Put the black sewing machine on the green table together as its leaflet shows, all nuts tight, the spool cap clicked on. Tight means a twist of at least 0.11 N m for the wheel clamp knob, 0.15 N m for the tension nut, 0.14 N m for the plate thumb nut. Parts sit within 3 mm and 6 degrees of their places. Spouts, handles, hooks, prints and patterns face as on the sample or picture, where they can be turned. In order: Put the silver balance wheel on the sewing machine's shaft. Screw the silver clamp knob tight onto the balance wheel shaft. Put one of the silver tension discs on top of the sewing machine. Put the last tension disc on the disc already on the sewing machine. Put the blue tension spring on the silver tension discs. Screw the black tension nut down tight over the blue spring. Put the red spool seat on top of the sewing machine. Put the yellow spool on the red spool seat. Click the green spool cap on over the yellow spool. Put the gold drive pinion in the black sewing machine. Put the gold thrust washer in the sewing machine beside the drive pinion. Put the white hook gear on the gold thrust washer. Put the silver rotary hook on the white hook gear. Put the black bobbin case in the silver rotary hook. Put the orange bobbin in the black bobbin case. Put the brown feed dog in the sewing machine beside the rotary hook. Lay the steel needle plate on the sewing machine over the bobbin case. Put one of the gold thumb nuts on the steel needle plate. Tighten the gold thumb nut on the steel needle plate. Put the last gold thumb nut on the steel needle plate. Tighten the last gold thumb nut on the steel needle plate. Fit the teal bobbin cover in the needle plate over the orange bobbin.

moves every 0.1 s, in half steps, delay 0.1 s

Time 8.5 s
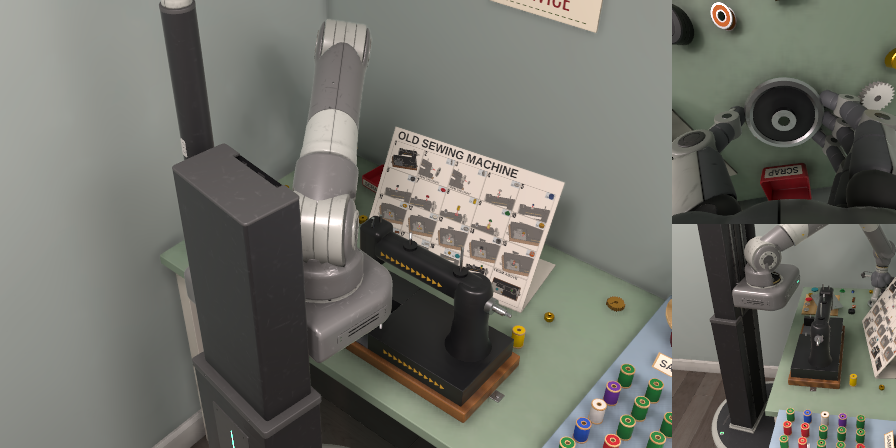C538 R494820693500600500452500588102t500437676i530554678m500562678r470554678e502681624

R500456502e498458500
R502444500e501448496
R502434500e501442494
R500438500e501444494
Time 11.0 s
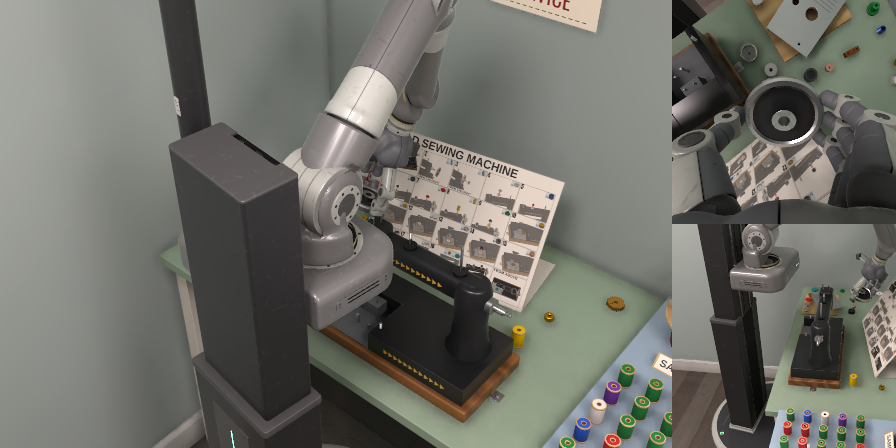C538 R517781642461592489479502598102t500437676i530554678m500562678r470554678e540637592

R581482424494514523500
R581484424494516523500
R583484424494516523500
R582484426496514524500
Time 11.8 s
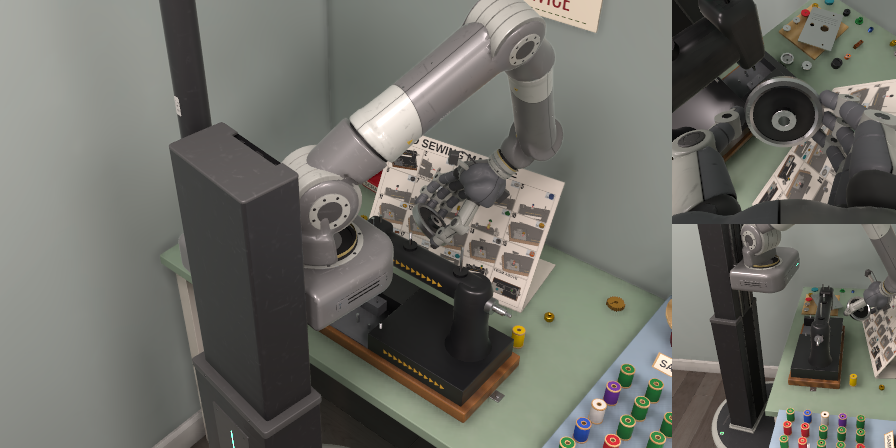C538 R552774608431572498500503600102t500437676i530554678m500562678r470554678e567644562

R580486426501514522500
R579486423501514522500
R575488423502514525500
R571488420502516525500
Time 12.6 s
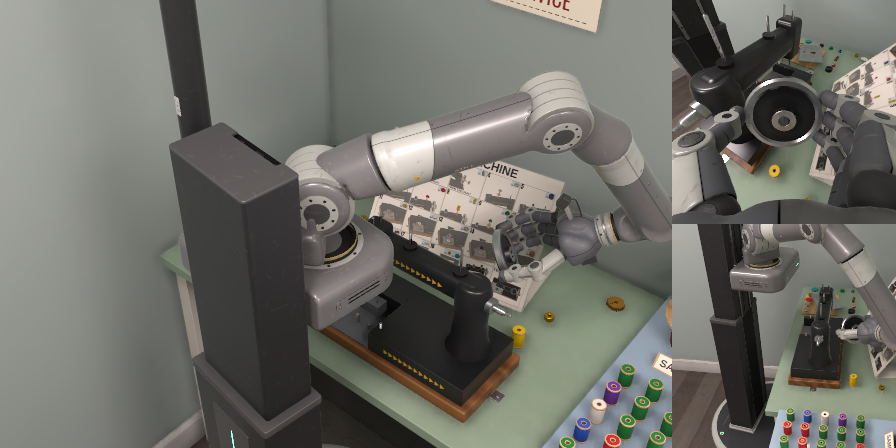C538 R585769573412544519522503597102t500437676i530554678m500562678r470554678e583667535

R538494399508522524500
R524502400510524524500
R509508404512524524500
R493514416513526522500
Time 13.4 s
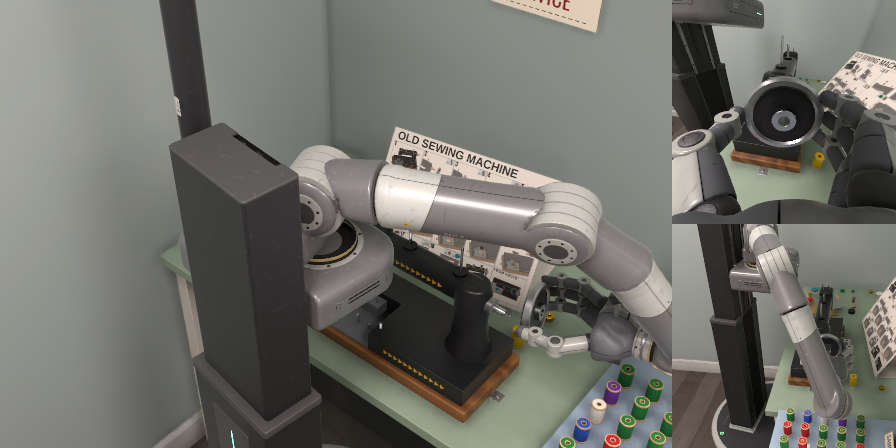C538 R591772536418510556556500583102t500437676i530554678m500562678r470554678e582692500

R475510482505514509500e491508478
R481506491503510507500
R487502494504506503500
R494498497
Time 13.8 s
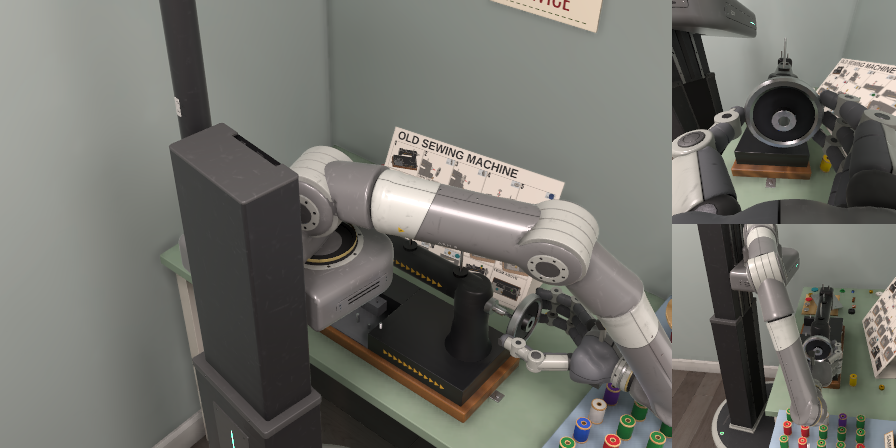C538 R585774532425501566566500575102t500437676i530554678m500562678r470554678e579694494

R498498500
hold
hold
hold
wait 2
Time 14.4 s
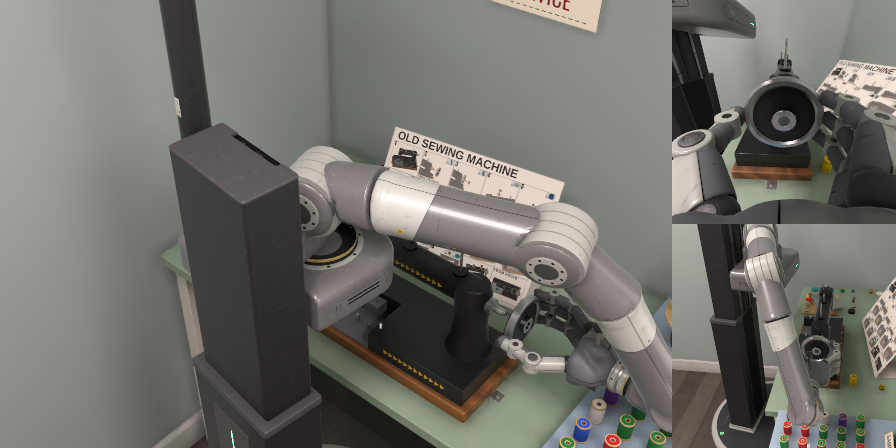C538 R585775532425500566566500575102t500437676i530554678m500562678r470554678e579694493

R498498502
R493498505
R491498507
R491498507
R491496507
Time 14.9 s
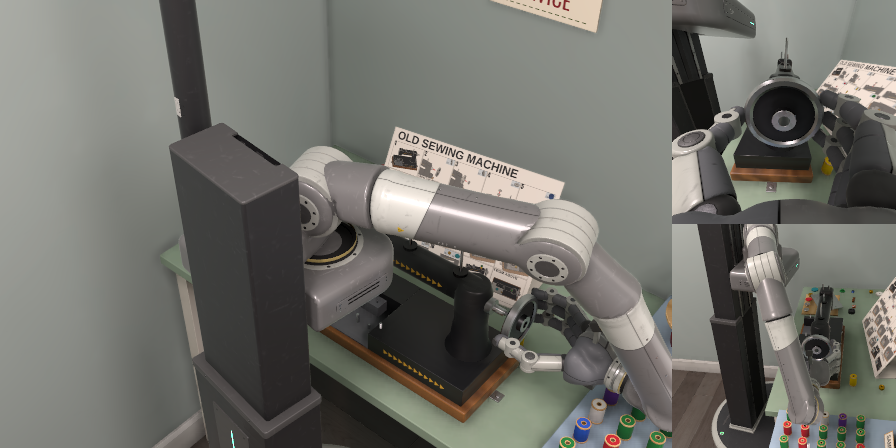C538 R583775533425500566566500575102t500437676i530554678m500562678r470554678e579693493

R491496507
R491498509
R491498509
R491498507
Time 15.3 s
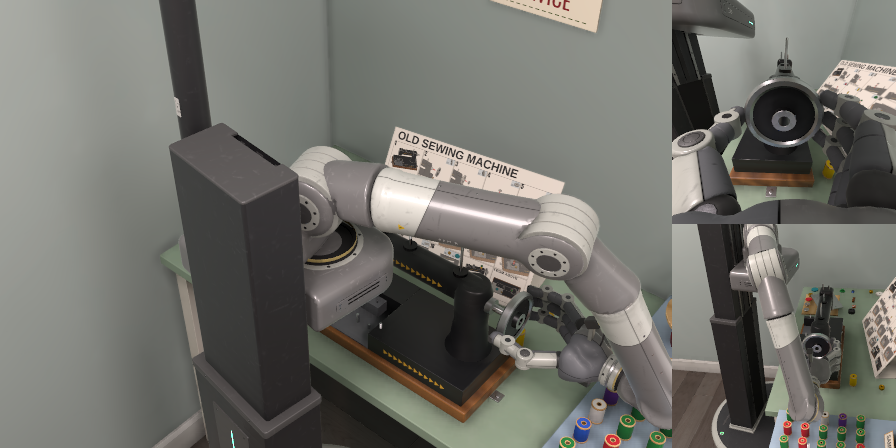C538 R581775535425500566566500575102t500437676i530554678m500562678r470554678e579692494

R493496507
R493496507
R491498507
R491498507
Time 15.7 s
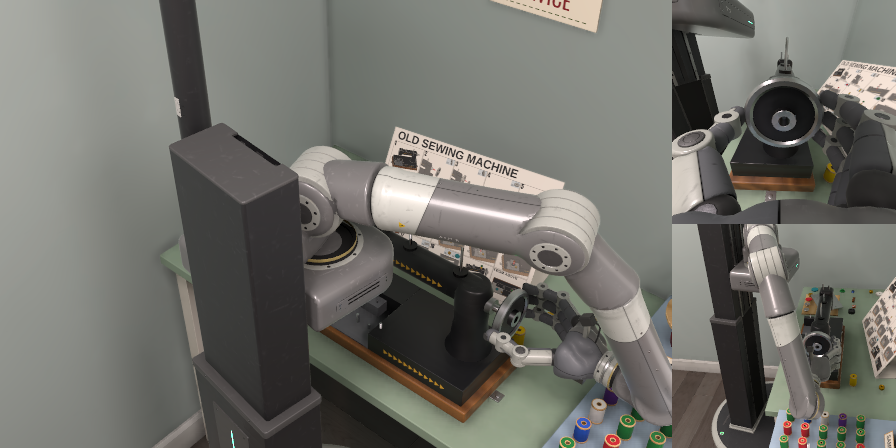C538 R580775536425500566566500575102t500437676i530554678m500562678r470554678e580690495

R493498507
R493498507
R491496507
R491496507
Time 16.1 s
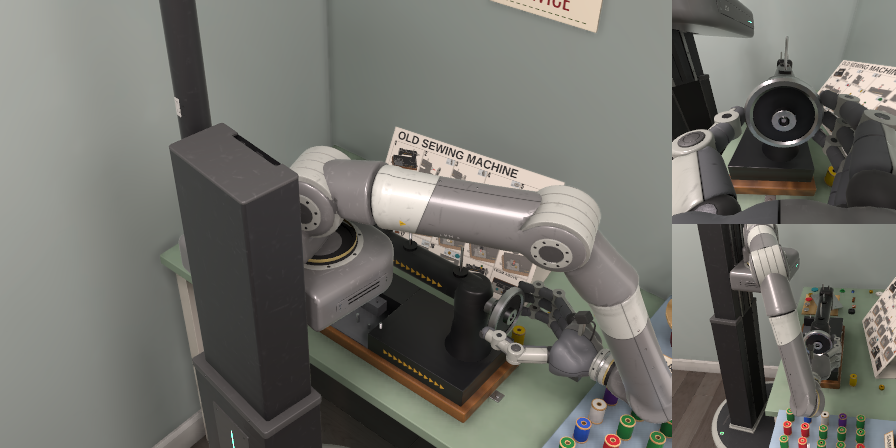C538 R578775538425500566566500575102t500437676i530554678m500562678r470554678e580689496

R491498507
R493498507
R493498507
R491496507
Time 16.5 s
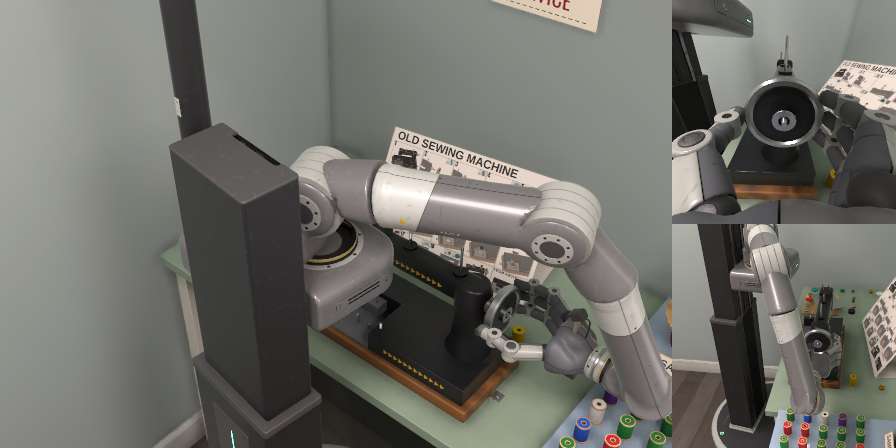C538 R576775539425500566566500575102t500437676i530554678m500562678r470554678e580688497

R493496507
hold
R495498503
hold
hold
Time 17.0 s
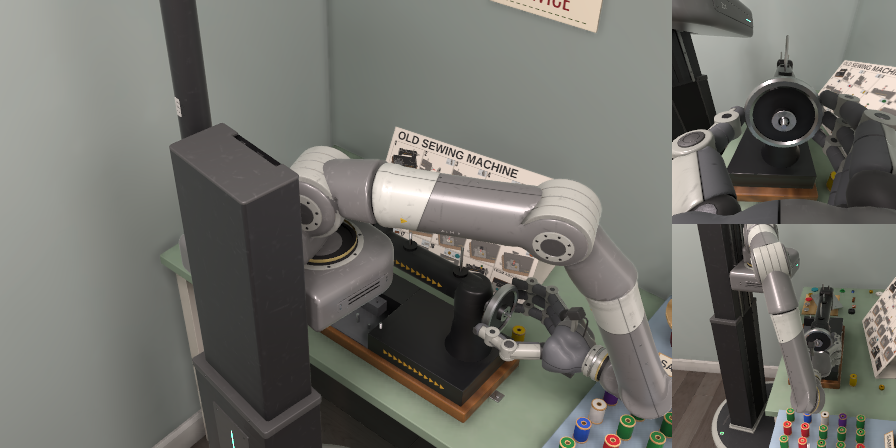C538 R575775540425500566566500575102t500437676i530554678m500562678r470554678e580687498

R498496500
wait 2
R500498502
R500500502t500520500i500490500m500489500r500490500
Rt500506500i500497500m500497500r500497500
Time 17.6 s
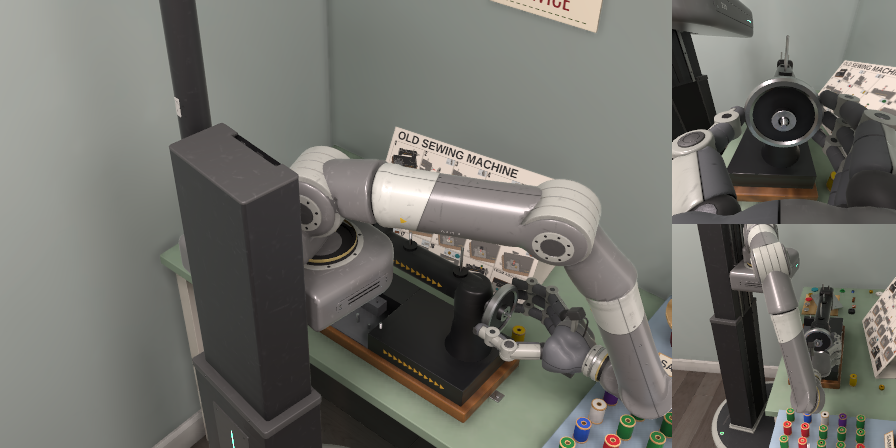C538 R576775540425500566566500575102t500437676i530554678m500562678r470554678e580687497

Rt500499500i500501500m500501500r500501500
Rt500498500i500502500m500502500r500502500
Rt500497500i500503500m500503500r500503500
R498500500t500497500i500505500m500504500r500505500
Rt500491500i500514500m500509500r500514500
Rt500494500i500512500m500506500r500512500
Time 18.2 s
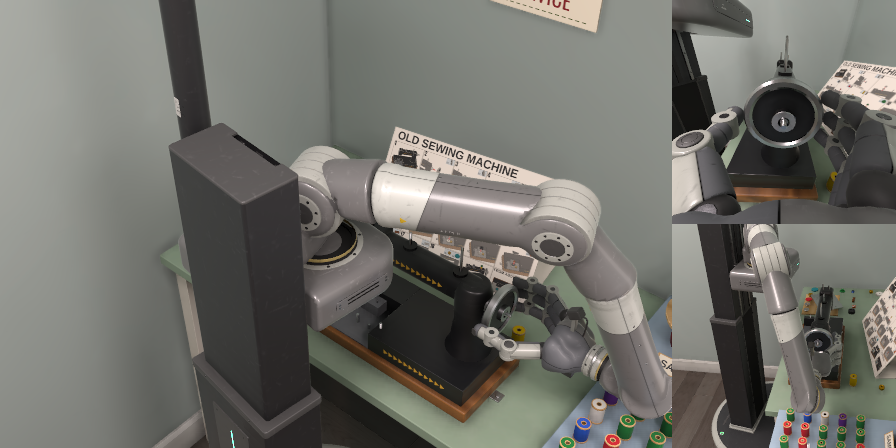C538 R575775540425500566566500575109t500433676i530557678m500565678r470558678e580687498

Rt500497500m500502500
Rm500499500
hold
hold
hold
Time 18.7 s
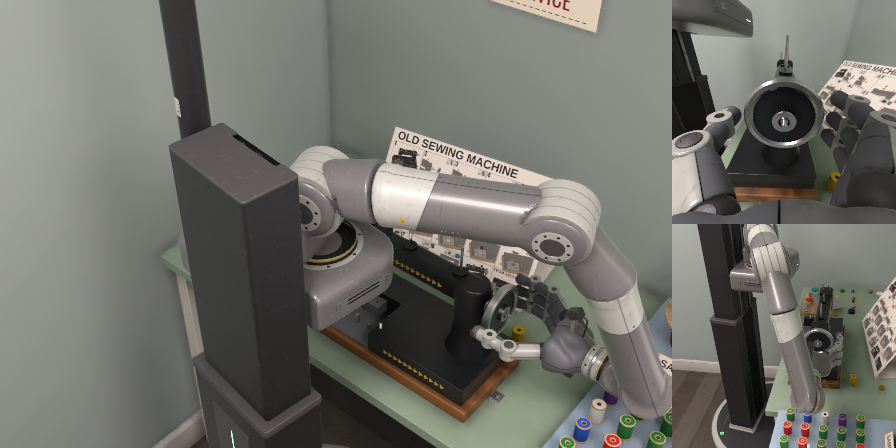C538 R575775540425500566566500575119t500428676i530569678m500570678r470569678e580688497

hold
R507500495
R514500486
R521500479
R526500478
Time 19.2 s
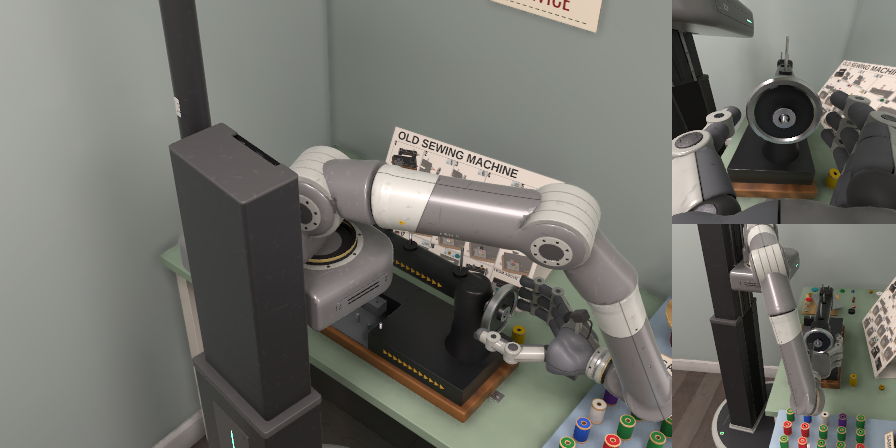C538 R578775538425501566566499575119t500428676i530569678m500570678r470569678e580689496

R516500486
hold
hold
R500500500
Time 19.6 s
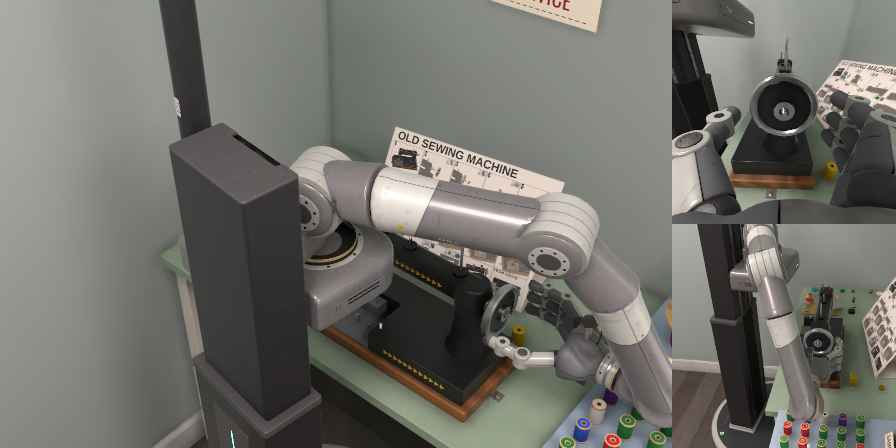C538 R581775535425500566566500575119t500428676i530569678m500570678r470569678e579691494

hold
Rt500499500i500504500m500501500r500503500
Rt500494501i500518498m500506501r500512498
Rt500490502i500537491m500513501r500537491
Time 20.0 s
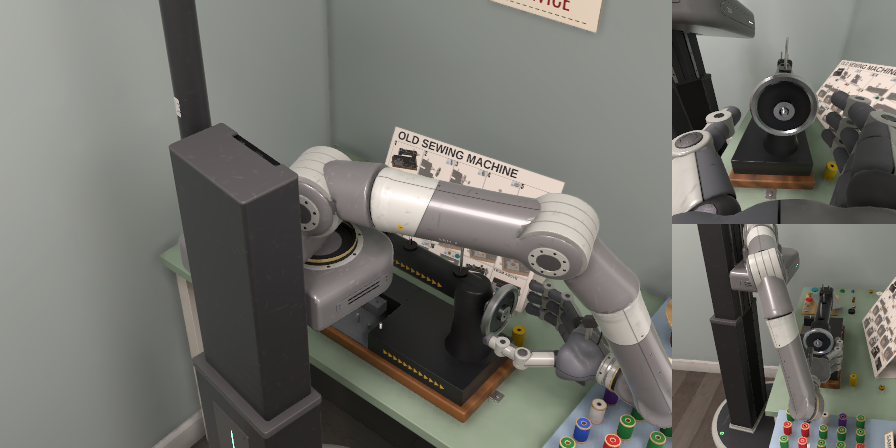C538 R581775535425500566566500575120t500428676i530572678m500571678r470571678e579691494

Rt500486501i500539487m500517500r500541487
Rt500486500i500533483m500513499r500537483
Ri500520487r500520487
Rt500494499i500512491r500511491
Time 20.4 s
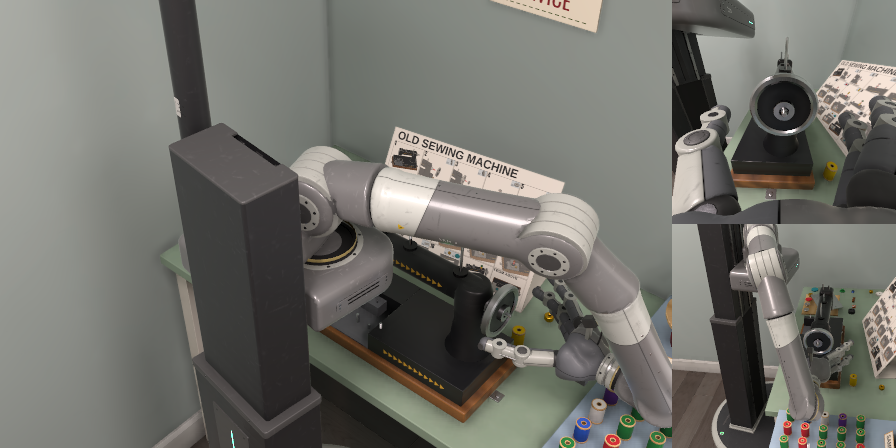C538 R581775535425500566566500575152t500411677i530617663m500590678r470617663e579691494

Ri500505496
hold
R504482501496500497500t500508500m500491501
R512450498491498493500t500512500m500487501
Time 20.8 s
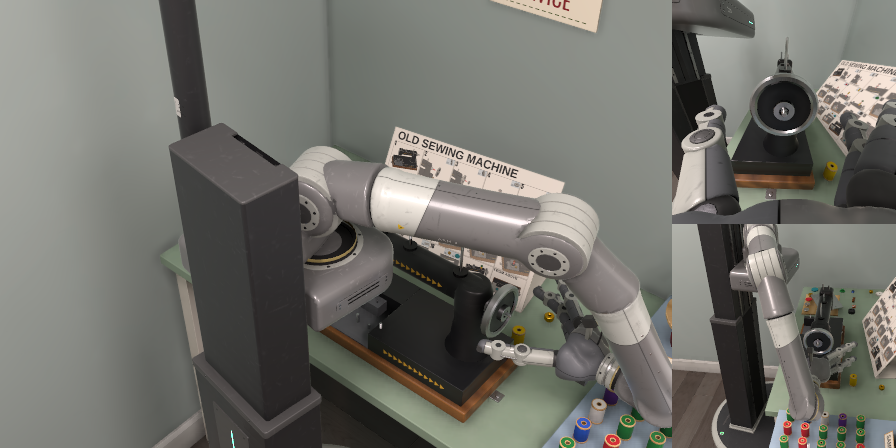C538 R581774535425501566566500575152t500408676i530624657m500590678r470624657e579691494

R514422504486496486500t500511499m500488500
R508410515483496481500t500508499m500490499e472378510
R497410530479498480500t500507499m500490499e461370514
R483422544478500482500t500507500m500489500e461368544
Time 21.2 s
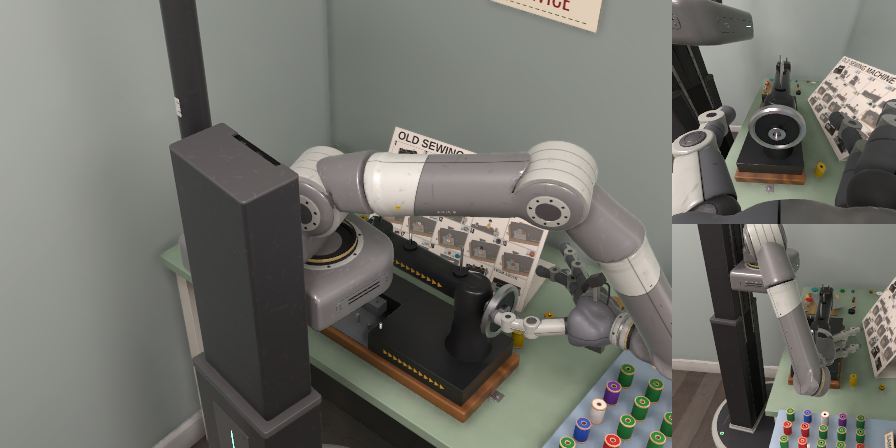C538 R583758537425517564565501576128t500422676i530625657m500573678r470625657e576671497

R472434560478500482500t500507500m500488500e457372566
R462444573476500482500t500507500m500488500
R453448578477502480500t500508500m500488500
R449458583476504482500t500508500m500488500
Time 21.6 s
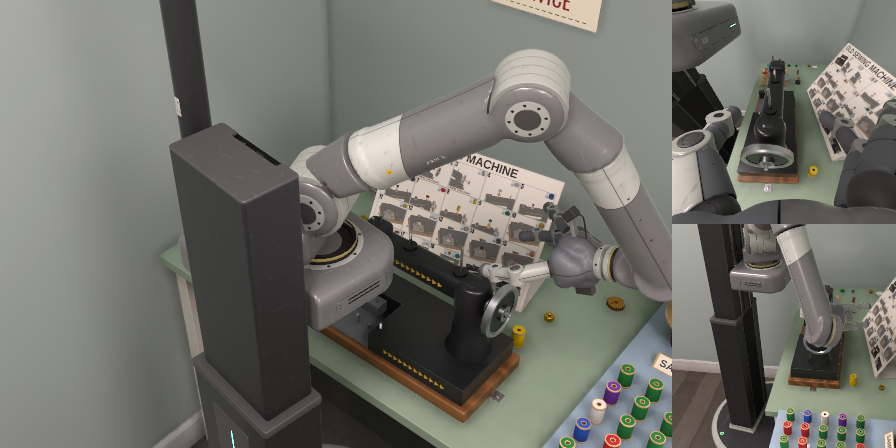C538 R576744551429539559566505575106t500430676i530625657m500559678r470625657e566642510

R444470586476506482500t500509500m500488500
R441486590476506482500t500509500m500488500
R439498590478506484500t500510500m500488500
R438508587478508486500t500510500m500489500
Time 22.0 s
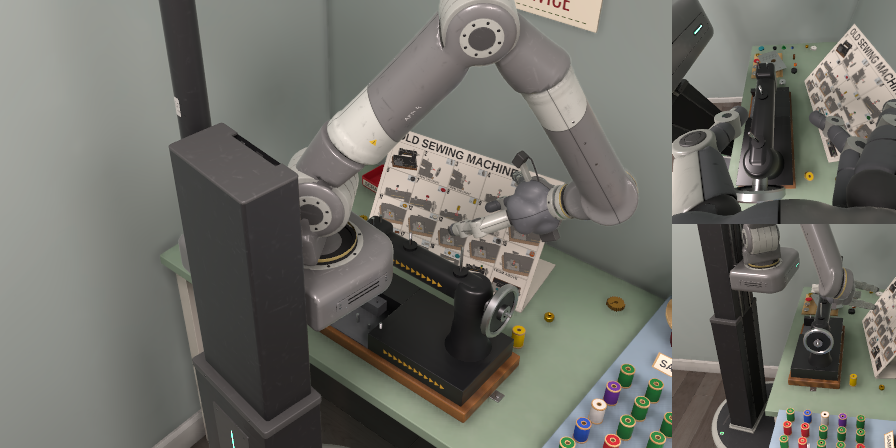C538 R563739571438558553570510571082t500439676i530625657m500544678r470625657e549622527

R438512585478508486500t500510500m500495500
R438514585478508486500t500509500m500496500
R438518585478510486500t500511500
R436522583478510486500t500512500
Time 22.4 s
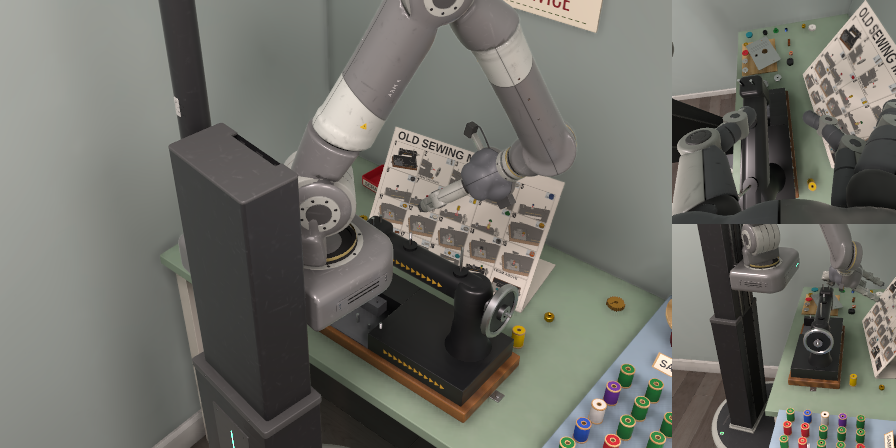C538 R550743590448573545575515564063t500450676i530625657m500536678r470625657e535612539

R436526583478510486500t500503500m500498500
R435534579480510487500t500505499i500498501m500490498r500498502
R436542575480510487500i500500499m500500499r500500501
R437552567480510487500t500506499i500500499m500496499r500499501
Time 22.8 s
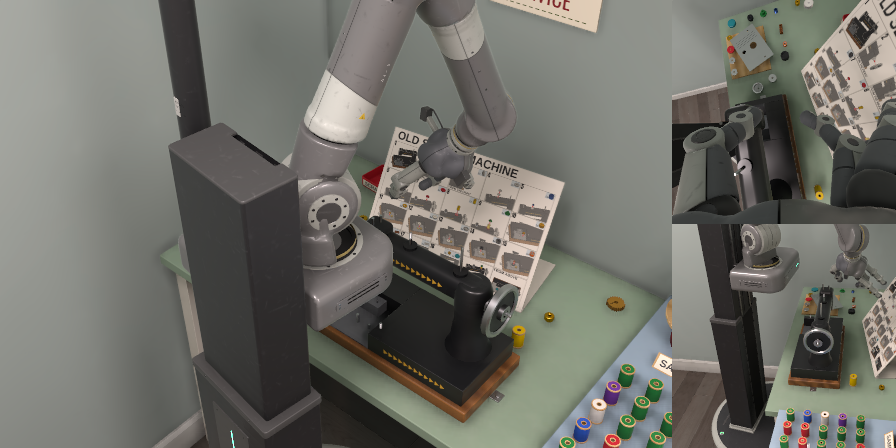C538 R535750608458584535581518555049t500458676i530623658m500530677r470624657e525609548

R440562559480510487500t500504500i500502499m500505501r500501499
R442574548482510485500i500501500
R441582539482510485500r500501499
R441584529484512485500i500499501
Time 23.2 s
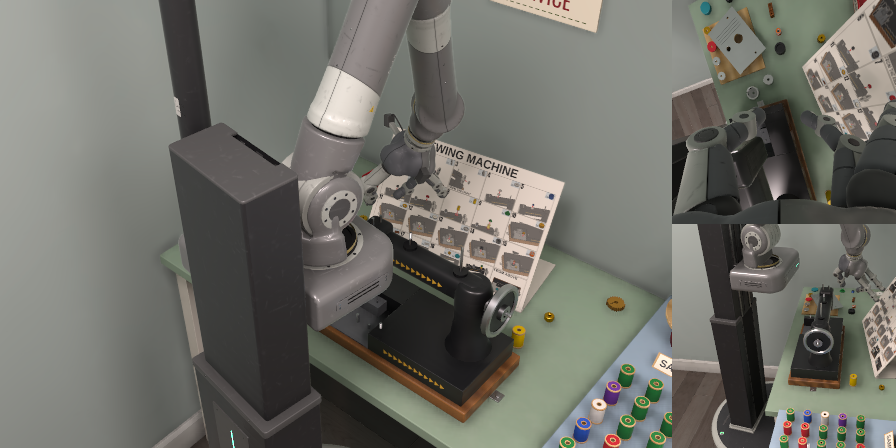C538 R522765620469592524587517546048t500462676i530626656m500534678r470625657e525612562

R442586523484512483500
R443586517486512484500
R441584515488512484500
R444580511488510484500
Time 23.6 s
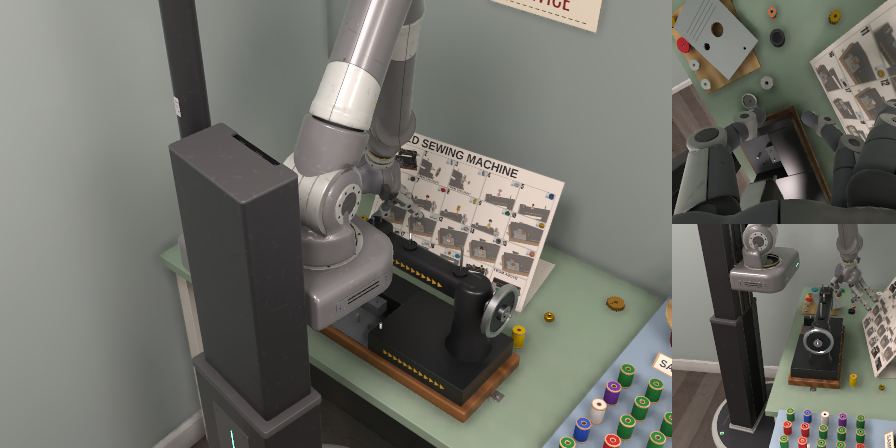C538 R510785625482597515593512536049t500463676i530624657m500535678r470625657e524621584

R446576510488510486500
R450572508488510486500
R454566507490508488500
R461554506491506491500
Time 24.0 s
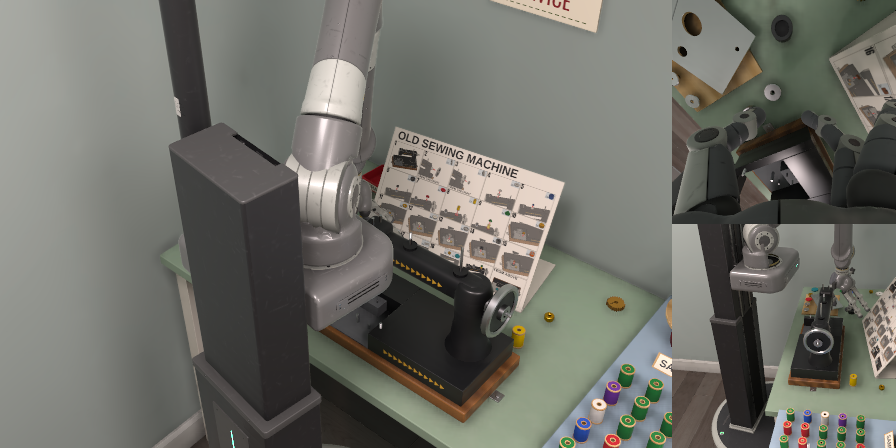C538 R498802627493600506596505528049t500463676i530624657m500535678r470625657e510634605

R469544505493506491500
R475534504495504493500
R483524503497502495500
R492512501498502498500
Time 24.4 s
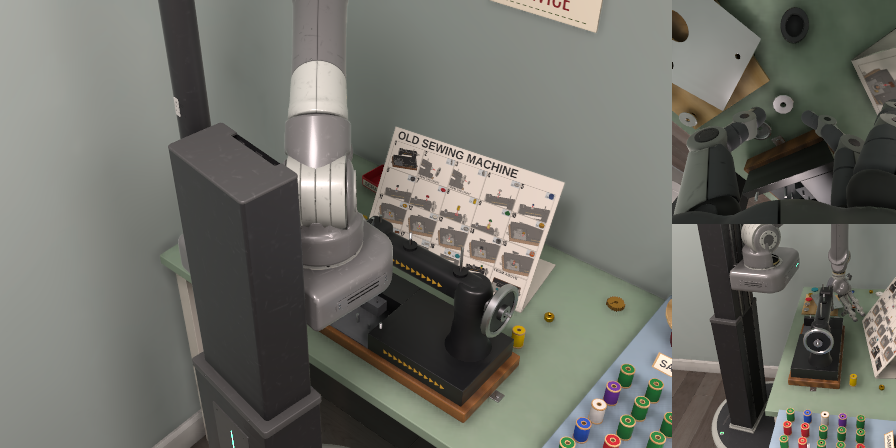C538 R492811628499600501597501524049t500463676i530624657m500535678r470625657e493643615

R496504499
hold
hold
hold
R504514501
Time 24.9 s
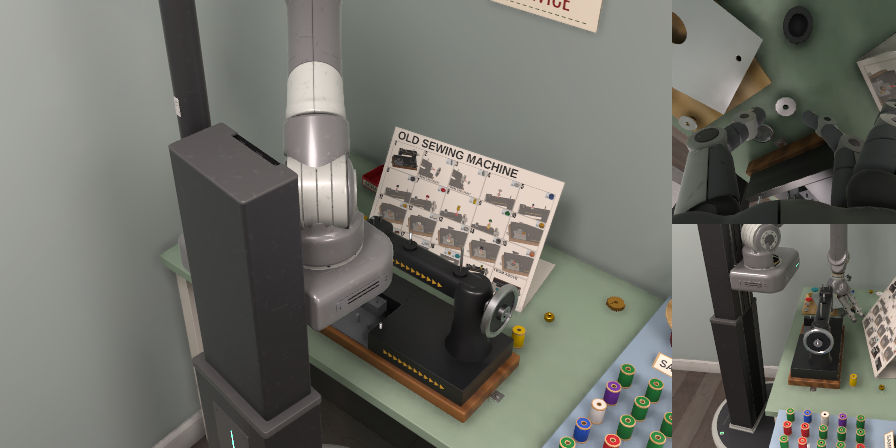C538 R491812628499600500597501523049t500463676i530624657m500535678r470625657e490645616

R506528501
R504532501
R502528500
R500522500
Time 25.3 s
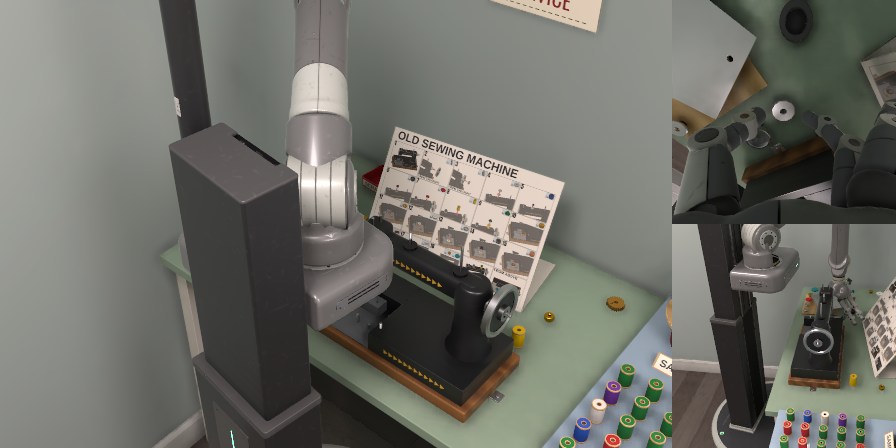C538 R492817628499600500597501523049t500463676i530624657m500535678r470625657e494649619

R498516500500500500500
hold
R500502500
hold
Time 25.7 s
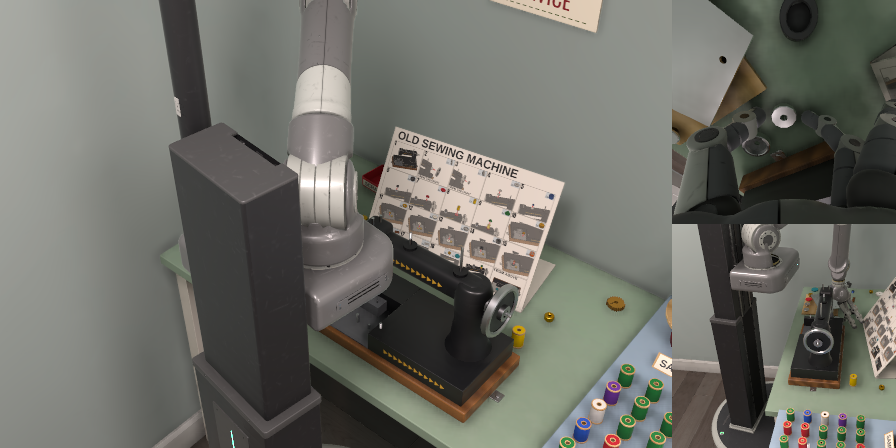C538 R492821628500600500597500523049t500463676i530624657m500535678r470625657e496653621

hold
Rt500505500m500496500
hold
Rt500505500
Rt500505500m500496500
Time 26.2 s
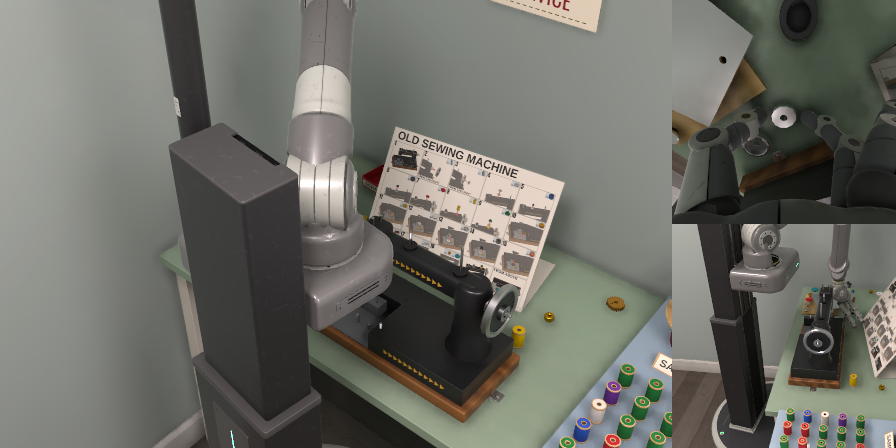C538 R492821628500600500597500523044t500466676i530624657m500533678r470625657e496653621

Rt500505500m500496500
Rt500505500m500496500
Rt500505500m500496500
Rt500505500m500496500
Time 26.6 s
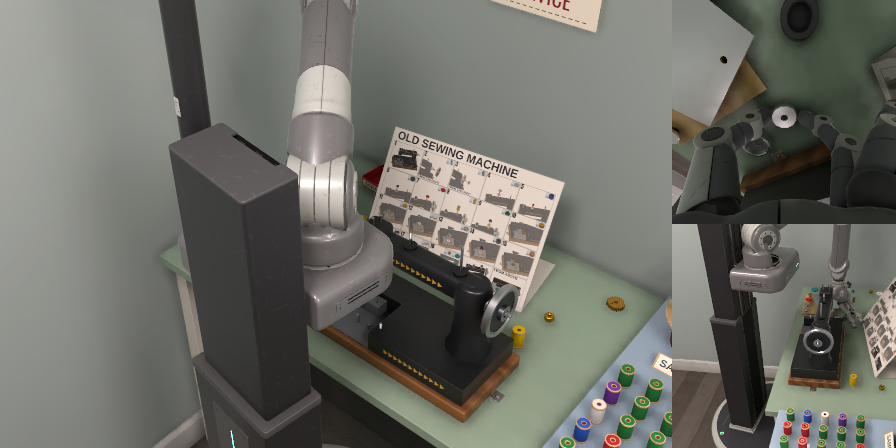C538 R491821628499600500597501523034t500471676i530624657m500529678r470625657e496653621

Rt500501500m500501500
Rt500504499i500499501m500494499r500498502
Rt500508497i500495504m500487496r500494505
Rt500511496i500491507m500482494r500493506
Rt500511496i500492506m500484495r500492506
R502500500t500512497i500492506m500483495r500492506
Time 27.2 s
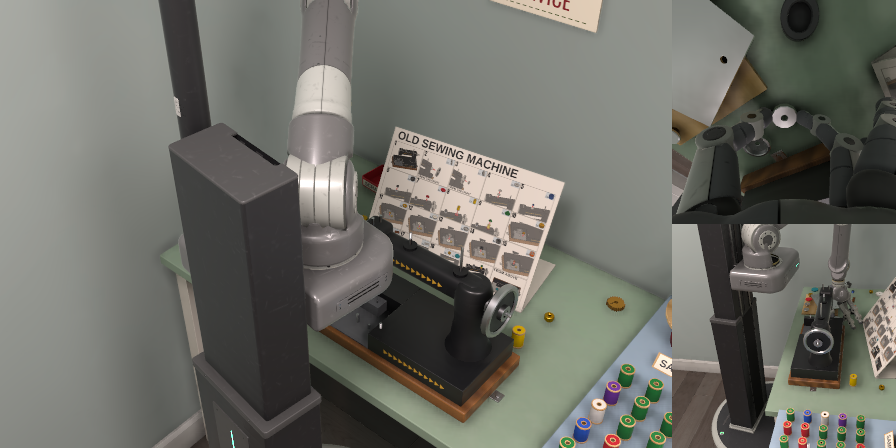C538 R491821628499600500597501523030t500473675i530618663m500527677r470619662e497653621

Rt500511497i500492505r500492506
Ri500492505r500492505
Ri500492505r500492505
R500490500i500492505r500492505
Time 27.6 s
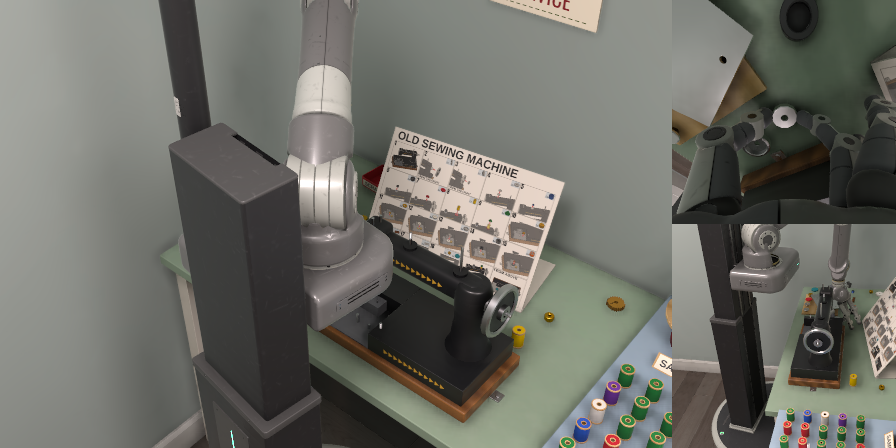C538 R492821628499600500597501523030t500473675i530608669m500527677r470609669e497653621

R500470500i500492505r500492505
R512450500502498500500i500492504r500492504
R529436496507494505500
R551432498511492508500i500496502r500495502
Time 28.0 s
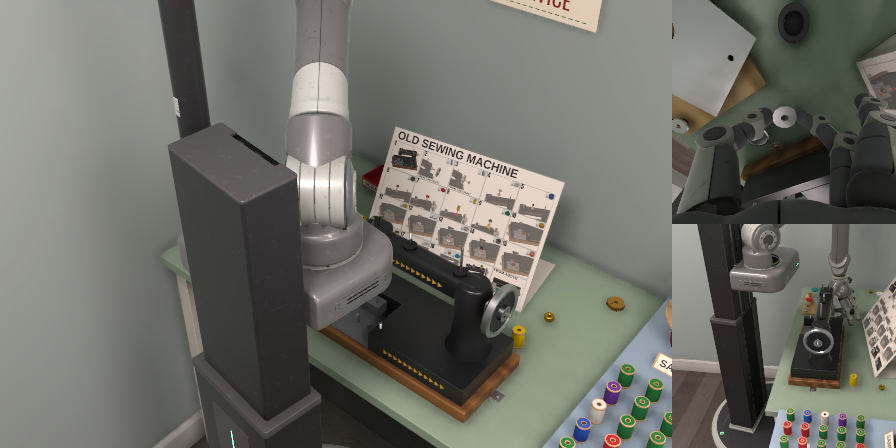C538 R493813629499600502597501525030t500473675i530598675m500527677r470599674e495647617

R563436496511490510500
R566440494511490510500
R568446494511492510500
R570450491511492510500
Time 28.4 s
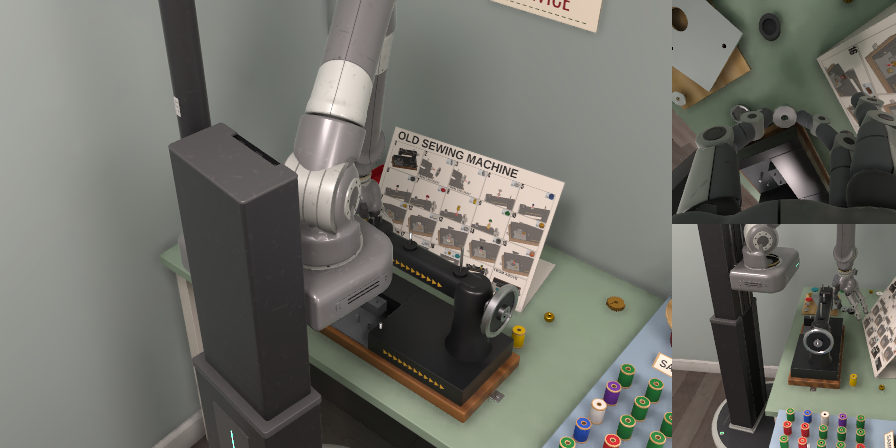C538 R507799628492599510595505532030t500473675i530596676m500527677r470596676e516634603

R567456488511492508500
R563462484511492508500e562478429
R560468481511492508500e553484431
R558472481513492508500e553488431
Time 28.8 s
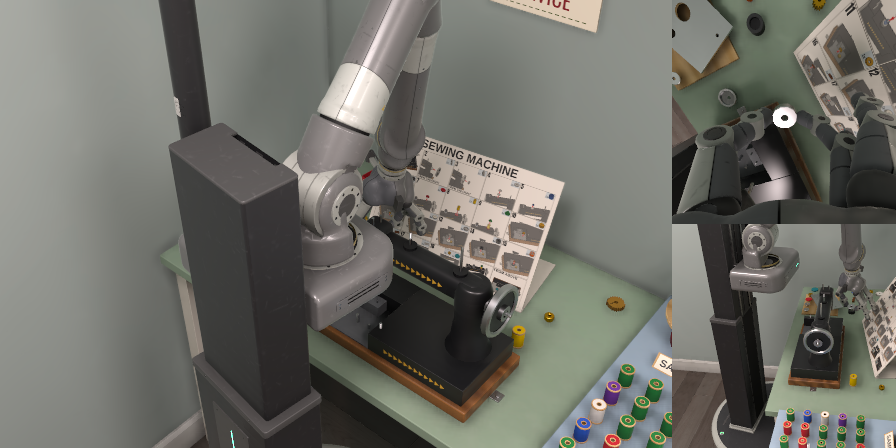C538 R521789625485597518592507538030t500473675i530596676m500527678r470596676e532628587

R559478475513492508500e556494430
R557480471513492508500e551498431
R560482467515492510500e543500434
R574480457520490511500e541502430
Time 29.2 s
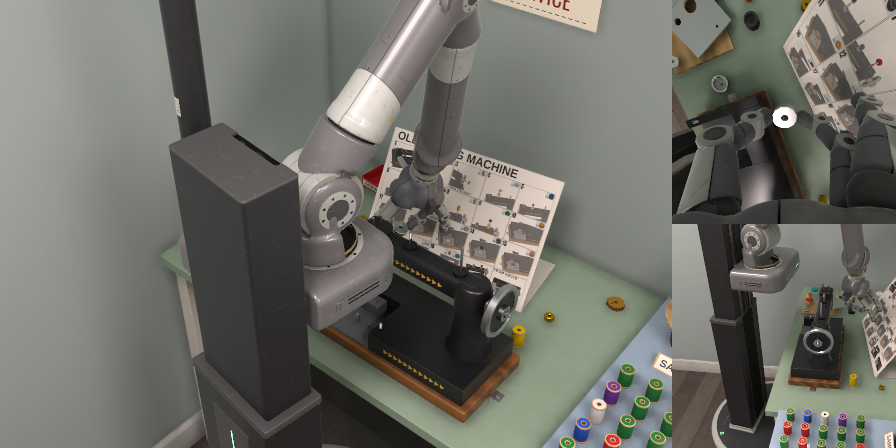C538 R534784619478594526589509545030t500473675i530596676m500527678r470596676e544626571

R586478445524488514500
R590480439524488516500
R589482437524488516500
R587484439524488516500
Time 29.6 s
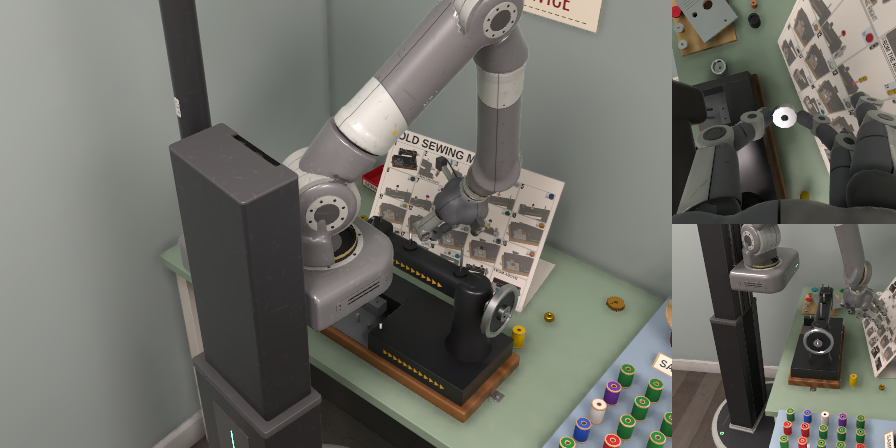C538 R553779607465585540584509554030t500473675i530596676m500527678r470596676e554627554

R587484437524488516500
R587484435524488518500
R585484434524488518500e552560429
R583486434524488518500e551568431
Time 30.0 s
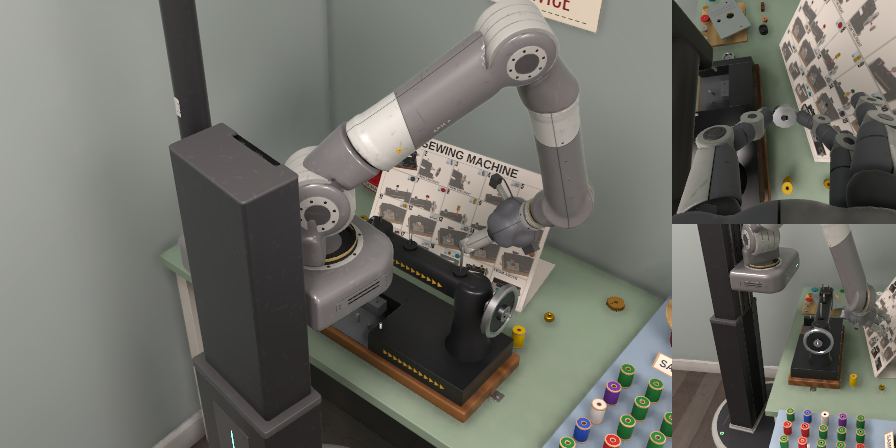C538 R572775593451571550577508564030t500473675i530596676m500527678r470596676e565636538

R582486432522488518500e548574439
R578488429521488520500
R573490424523490520500
R564496417525492520500
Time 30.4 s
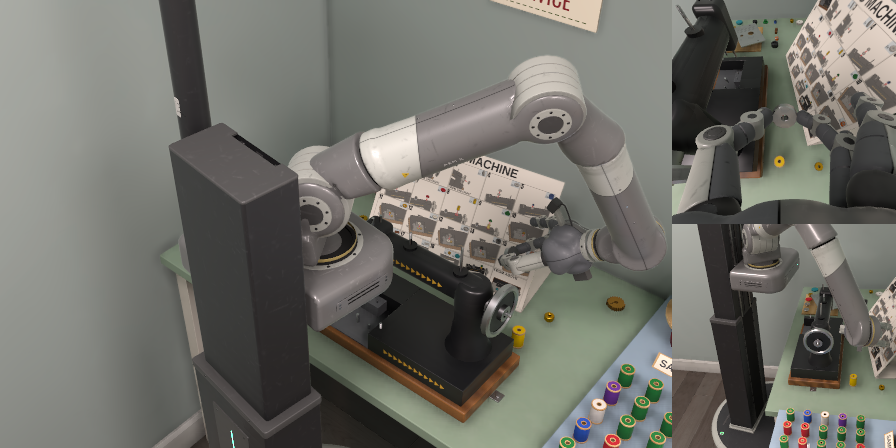C538 R589772576437554556569506572030t500473675i530596676m500527678r470596676e575652523

R550500411525494520500
R533504404525496522500
R515508403525496524500
R494512406525498524500
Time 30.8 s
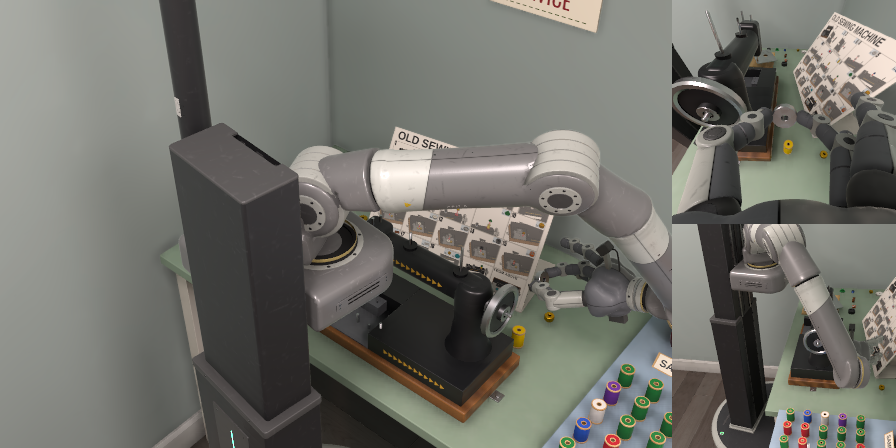C538 R599771555428533561566503575030t500473675i530596676m500527678r470596676e581673508

R475512413523500522500
R461510429521500520500
R456510447517500519500
R455510467514502516500
